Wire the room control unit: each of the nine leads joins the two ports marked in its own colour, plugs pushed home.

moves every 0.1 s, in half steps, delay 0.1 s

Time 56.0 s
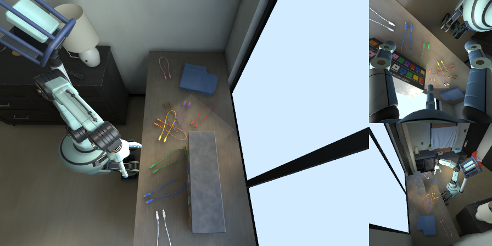C563 R437702308500600500480500598142t500418647i571541647m429541647e373650365

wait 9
R500504500t500501500i499500500m501500500
R507520505499508504500t500512500i490494500m510494500
R514540508498514511500
R518558511499518514500t500511499i491495499m509495499
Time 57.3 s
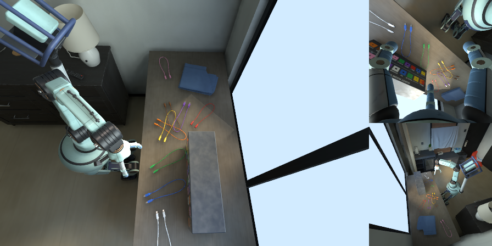C563 R438704308498600499483500599134t500425647i565538647m435538647e373650364

R521566512499522514500t500507499i491495499m509495499
R521568514497524515500t500506500i490495500m510495500
R519568515497522515500t500505500i490494500m510494500
R517558513496518513500t500506500i489494500m511494500
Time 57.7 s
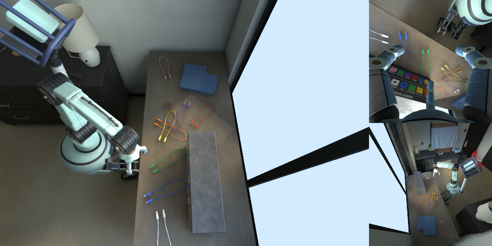C563 R442719311486599499500501600110t500435647i554531647m446531647e378651360

R512548512498516509500t500507500i490494500m510494500
R507528507499510504500t500508500i490494500m510494500
Rt500508500i490494497m510494497
Rt500508500i490494493m510494493
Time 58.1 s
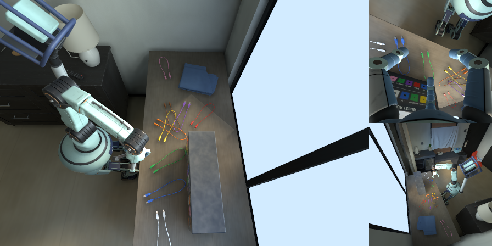C563 R444727313480598499509503600086t500443647i542524647m458524647e383652357

Rt500509500i490494489m510494489
Rt500510500i489494489m511494489
Rt500512494i490494492m510494492
R500492500t500512490i490494496m510494496e500494500
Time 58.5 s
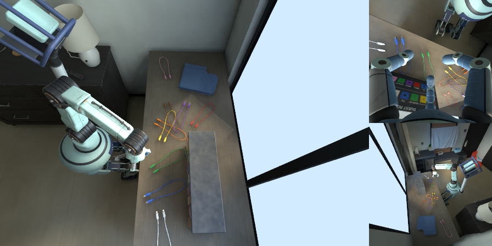C563 R444727313480598499509503600058t500455646i528516635m472516635e383652357

R500478500t500512487i492495499m508495499e498480498
R500462500t500511491i495497500m505497500e498466498
R500454500t500509495i496497500m504497500e498460498
R502450500t500507499i497498500m503498500e498460498
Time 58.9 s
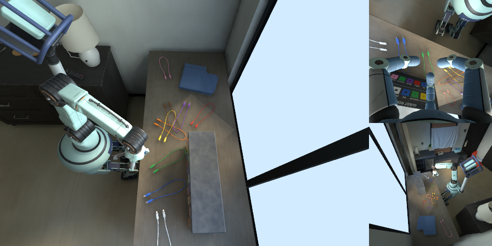C563 R444719313481598499509503600033t500471633i519511633m481511633e383646357

R502456500t500505500e500460498
R500466500t500505500e500460498
R500482500i499500499m501500499e502468498
R500496500t500505498i495497497m505497497
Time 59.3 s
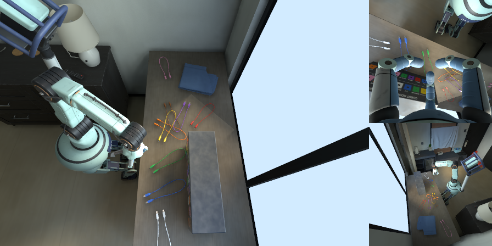C563 R444712313480598499509503600025t500478633i517510633m483510633e383638356

Rt500501499i499499499m501500499
Rt500504498i495497497m505497497
Rt500501501i502502501m498501501
R500500502
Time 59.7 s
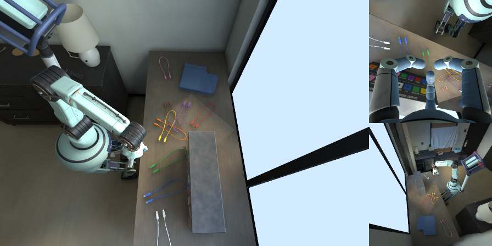C563 R444712313480598499509503600017t500481631i514508630m486508630e383637356

R507520505496506501500i503502502m497502502
R518548507489514504500
R527574511483522507500
R531588515479526506500
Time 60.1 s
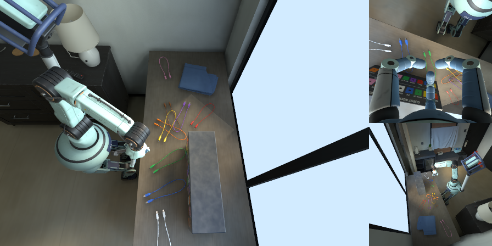C563 R447719314478597495516509598022t500481633i516510632m484509632e385638356

R529596515477528506500
R527598515477528506500
R528602517476528504500
R528602519476528504500
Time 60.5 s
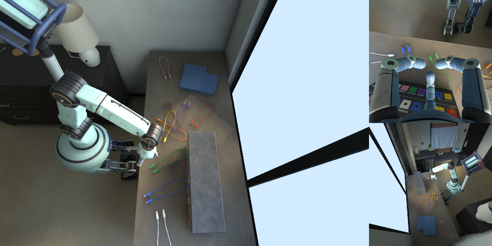C563 R454743317470594482537529588022t500481633i516510632m484510632e400644353

R526602520476528504500
R524604518476528502500
R522604518474528501500
R520606521474528501500
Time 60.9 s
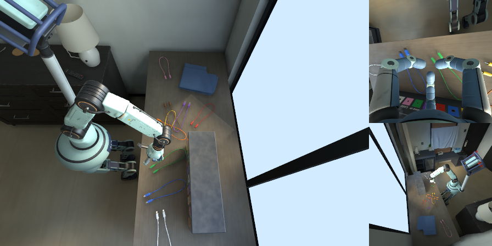C563 R459765321462588473553545572022t500481633i516510632m484510632e418655352

R518602519476526500500
R513596516478524502500
R506584511484518501500
R501568506489510498500
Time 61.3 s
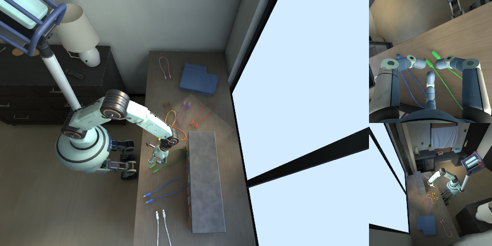C563 R462786324455582466563557553022t500481633i516510632m484510632e433670354

R496552501493506497500
R493538497
R495520497
R498506498
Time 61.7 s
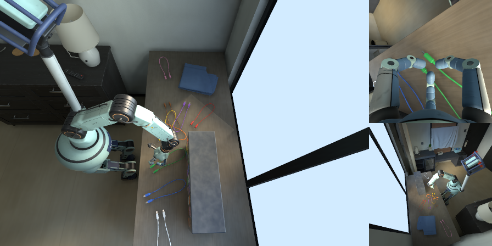C563 R461794324455582465565558550022t500481633i516510632m484510632e437675354

hold
hold
R499516494
R494532489500502500500
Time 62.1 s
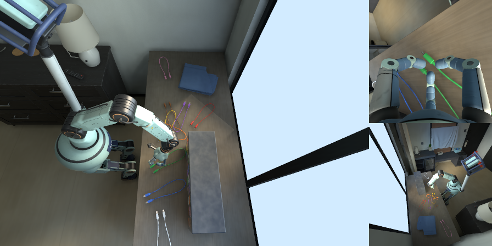C563 R461795323455582465565557550022t500481633i516510632m484510632e437675354

R490532488
R490522490
R493516495
R498510498
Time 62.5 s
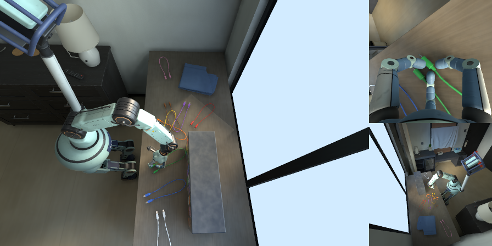C563 R459801321454582465565557549022t500481633i516509632m484509632e439678352

R500510500
Rt500506500i496499501m504499501
R498508498500500502500i496500501
Ri496500501m504500501
Rt500499500i495499500m505500500
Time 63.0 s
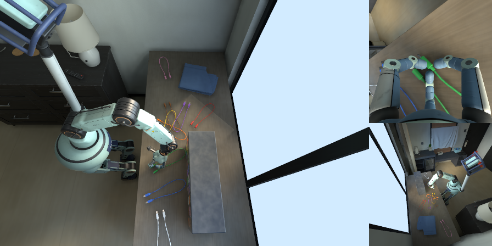C563 R459801321455582466566557550015t500485632i514507632m486506632e439679352

Ri495499500m505499500
Ri495499500m505499500
Ri495499501m502501501
Ri495499500m500502500
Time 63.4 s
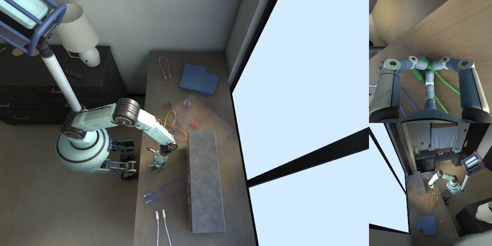C563 R459801321455582465566557549010t500484632i510504632m489504632e439679352

Rt500502499i498500498m503501498
Rt500504498i496499496m506499497
hold
R498500500
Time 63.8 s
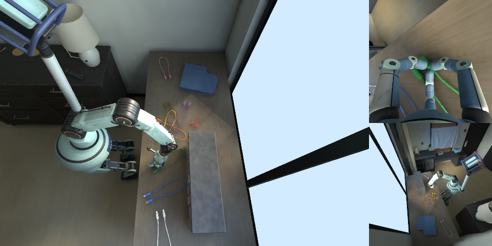C563 R459801321455582465566557549008t500485631i509504632m489504632e439679352

R498494500
R498488500i495498497m506499497
R500482500t500502500i494498497
R500480500t500503499i493498496m507498496
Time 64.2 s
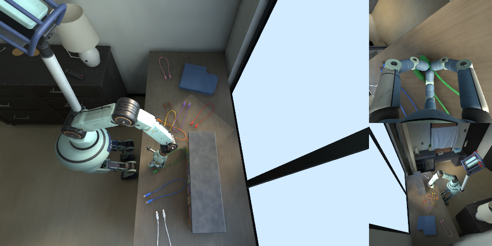C563 R459800321454582465565557549006t500487630i509504632m490504632e438677352

R500480500i492497495m508497495
R500482500t500503498i491497494m509497494
R500486500t500503499i490496494m510496494
R500492500t500503499i490496493m511496493
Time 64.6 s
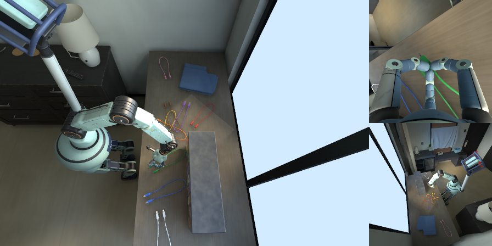C563 R459796321454582465565557549003t500490629i508503632m490503632e437675352

Rt500503500i489496493m511496493
Rt500503499i488496492m512496492
Rt500503499
R500494500500498500500t500504498i487495490m514495490
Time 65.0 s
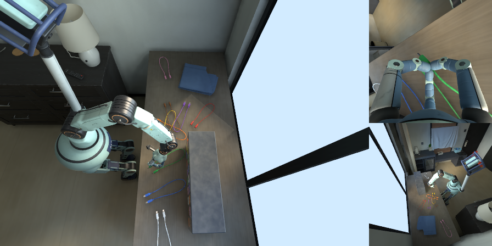C563 R459795321454582465565557549002t500491629i508502633m491502633e436675352

R502468498496486503500t500505498i486494490
R503436493493474505500i486494489m515495489
R500406488493468505500i485494489
R499388482493468505500
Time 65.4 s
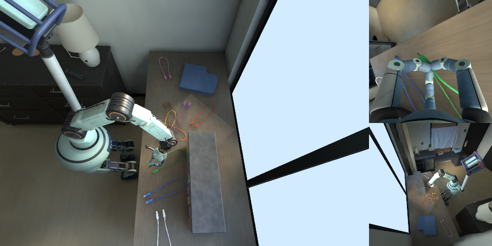C563 R459786320457580457557560556002t500492629i508502633m491502633e430666355

R498378476491468506500m515494489
R495376472489468506500
R493380471489468506500
R492380469489468504500
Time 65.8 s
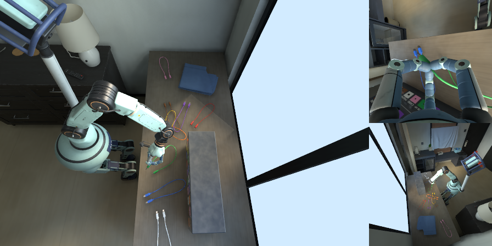C563 R458759314467575443540566564001t500492629i508502633m491502633e414652357

R492378467487468505500
R494380469487470505500
R496376470486470503500
R495380474486470503500
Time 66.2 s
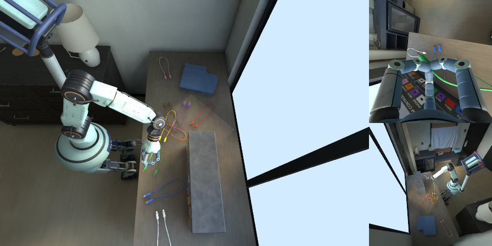C563 R457736308478570432525572565001t500492629i508502633m491502633e400644359

R496378478486470503500
R497378484484470501500
R500376490484470499500
R503374495484470499500
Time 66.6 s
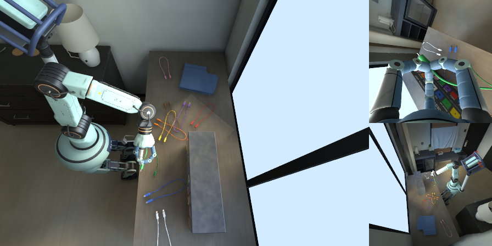C563 R457709303494562422510578562001t500492629i508502633m491502633e381637360

R504372499484470499500
R504374501483470497500
R507372503483472495500
R509368504481472495500
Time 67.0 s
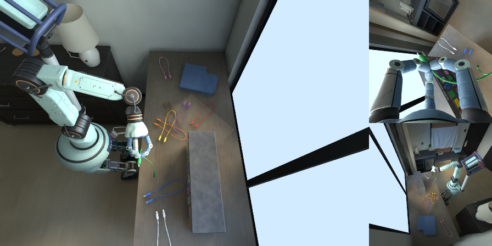C563 R458681302513553416498585553001t500492629i508502633m491502633e364635361

R527374513480472493500t500505497
R549378523482472491500
R560382529482472491500
R563382531482470491500
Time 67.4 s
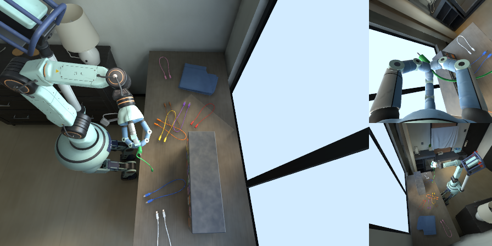C563 R465650306536539415492592539001t500492629i508502633m491502633e357635361

R563382531482470489500
R563386531481472487500
R576398537481474487500
R592414546483472487500
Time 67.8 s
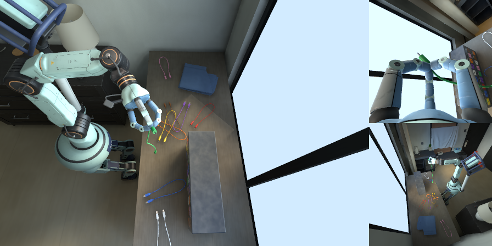C563 R479624313555525420492597524001t500492629i508502633m491502633e364635360

R608434553483472487500
R614452556483474487500
R618460557485472484500
R618464557487472484500
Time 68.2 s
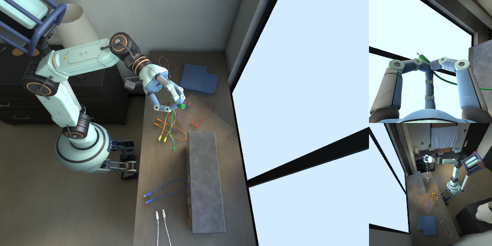C563 R498611323569512429496599513001t500492629i508502633m491502633e376636361

R608474553487474484500
R599484549487476486500
R583494542490476488500
R569502534492476489500
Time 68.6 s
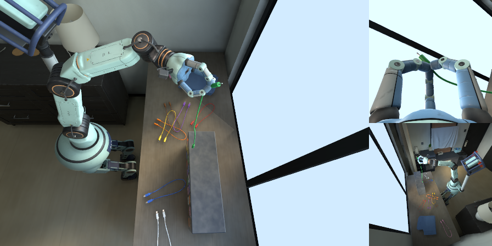C563 R522603334582498442505600504001t500492629i508502633m491502633e392641362

R560504528492476491500
R558502528492478491500
R558504528492478491500
R553504525494480491500
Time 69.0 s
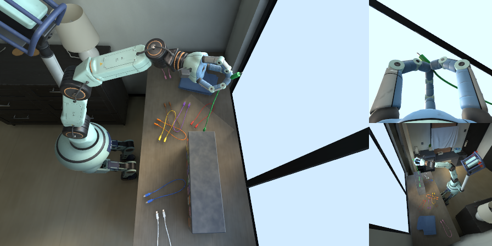C563 R536603342590489457511599499001t500492629i508502633m491502633e401644362

R531502515497488494500
hold
hold
hold
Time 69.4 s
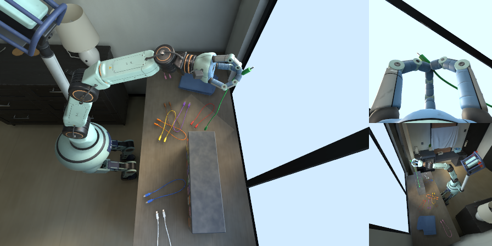C563 R543603345593485465515599497001t500492629i508502633m491502633e405647362

hold
hold
hold
hold
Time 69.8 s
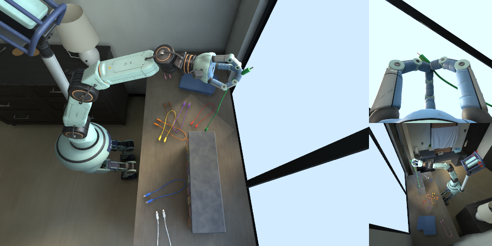C563 R543603345593485466515599497001t500492629i508502633m491502633e405647362

hold
R502528500499490504500
R498558498499480508500
R480574490500476512500m515494488
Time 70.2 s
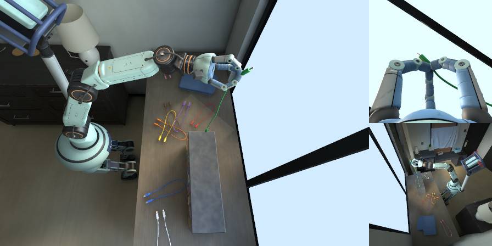C563 R543606346594486468514599497001t500492629i508502633m491502633e404646362

R460584481501474516500
R444584474501476518500
R435584469501478516500
R431584470501478516500
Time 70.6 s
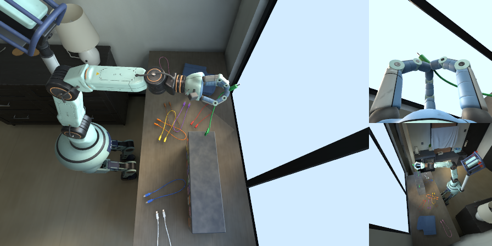C563 R535624342599497488503600499001t500492629i508502633m491502633e386638359

R431586468501480516500
R431586468501480516500
R433582470501482516500
R435582469499482518500
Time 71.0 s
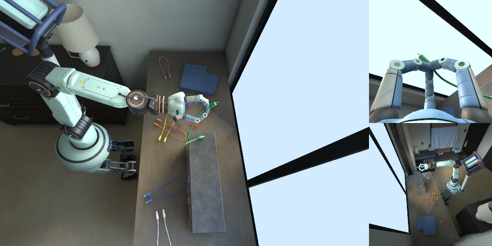C563 R520642335600507503493600499001t500492629i508502633m491502633e375636361

R440582471500484520500
R453588474502488522500
R465596478506492521500
R478602482508496521500
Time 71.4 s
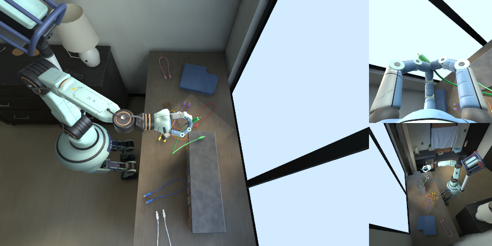C563 R508661330597521513479598498001t500492629i508502633m491502633e373636362

R483604487508498521500
R486602488510500521500
R484604489510500521500
R483604487510500521500
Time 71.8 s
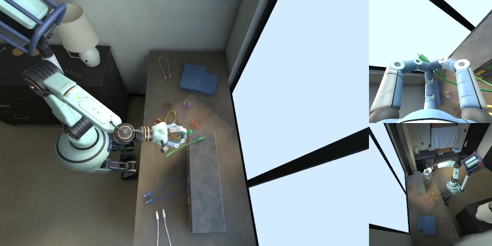C563 R504684327593533516465594505001t500492629i508502633m491502633e377636360

R481604487508500521500
R481604487508502521500
R480602490510502521500
R480602490510500521500
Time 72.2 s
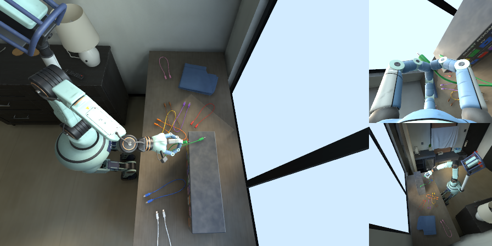C563 R501704324588544518453588510001t500492629i508502633m491502633e382637357

R480602490510500521500
R478604490510502521500
R478604490510502519500
R480602491510502519500
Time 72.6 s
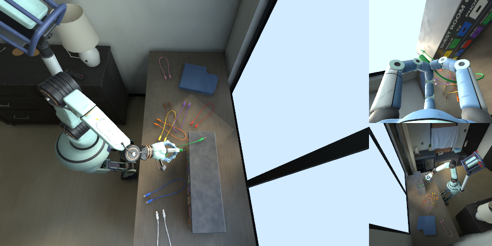C563 R495730322580556522440578518001t500492629i508502633m491502633e393641349

R482600491510502521500
R486598492508502519500
R493588495507500517500
R500574498506500513500
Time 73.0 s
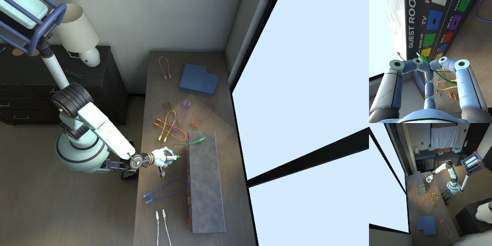C563 R492752320572565525430567524001t500492629i508502633m491502633e404647341

R506558499504502509500
R514536501501502506500
R521516502
R514506501
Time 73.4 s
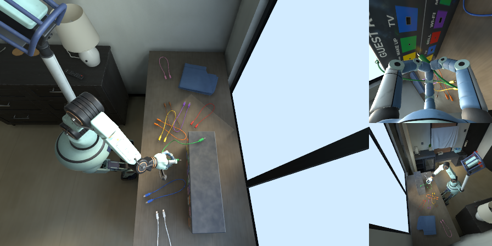C563 R493762320568569527426562526001t500492629i508502633m491502633e410651338

hold
hold
hold
hold
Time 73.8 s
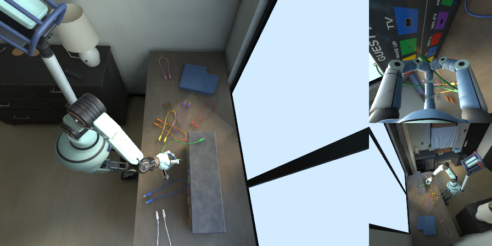C563 R495763320568569526426562526001t500492629i508502633m491502633e411652338

hold
hold
hold
hold
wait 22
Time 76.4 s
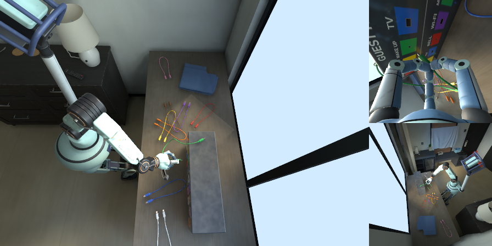C563 R495763320568569526426562526001t500492629i508502633m491502633e411652338

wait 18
R513498502501496504500
R525494502501494506500
R529494501499492508500
R526494499498492509500
